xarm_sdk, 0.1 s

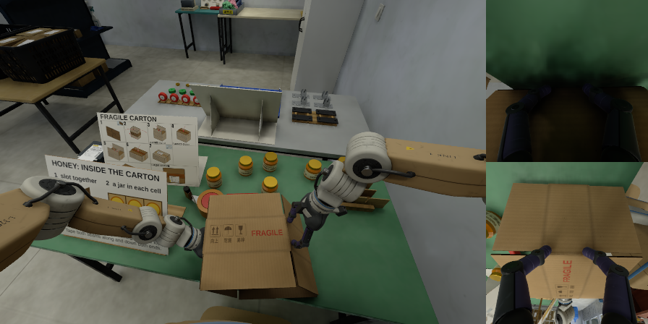R 369 -88 168, -4 26 -97, -99 -17 0, 50, tips 0 -34 146, 0 33 146. L 336 91 15, 12 -69 -71, 99 17 0, 51, tips 0 33 146, 0 -34 147. Base. Camera 96 13 718, 68 11 -72, 16 -99 0
right.set_servo_cartesian([369.3, -88.5, 167.7, -179.8, 15.1, -80.1])
right.set_gripper_position(337)
right.move_thumb(0.0, -33.5, 146.0)
right.move_index(0.0, 33.0, 146.2)
left.set_servo_cartesian([335.5, 90.9, 15.0, 179.8, 44.8, 99.7])
left.set_gripper_position(341)
left.move_thumb(0.0, 33.4, 146.2)
left.move_index(0.0, -33.8, 147.0)
base.move(0.0, 0.0, 0.0)

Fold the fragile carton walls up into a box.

right.set_servo_cartesian([365.2, -67.7, 168.3, -179.8, 15.1, -80.1])
right.set_gripper_position(341)
right.move_thumb(0.0, -33.7, 146.4)
right.move_index(0.0, 33.0, 147.0)
left.set_servo_cartesian([335.0, 94.0, 18.5, 179.9, 44.3, 99.8])
left.set_gripper_position(339)
left.move_thumb(0.0, 33.3, 146.2)
left.move_index(0.0, -33.1, 146.0)
base.move(0.1, 0.0, 0.0)
